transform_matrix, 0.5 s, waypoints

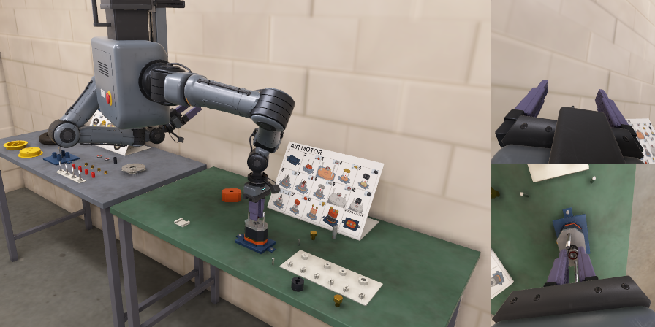R 313 -320 966, 0 0 -100, -94 -34 0, 21. L 328 233 1246, 86 0 51, 0 -100 0, 94. Base. Camera -401 -1396 1640, 49 80 -35, 85 -52 2
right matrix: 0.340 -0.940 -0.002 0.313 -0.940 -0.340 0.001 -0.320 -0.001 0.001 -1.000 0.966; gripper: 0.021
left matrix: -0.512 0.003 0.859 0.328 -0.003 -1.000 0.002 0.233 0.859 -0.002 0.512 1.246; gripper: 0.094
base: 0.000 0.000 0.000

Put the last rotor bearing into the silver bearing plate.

right matrix: 0.339 -0.941 0.001 0.314 -0.941 -0.339 0.002 -0.320 -0.001 -0.002 -1.000 0.962; gripper: 0.000
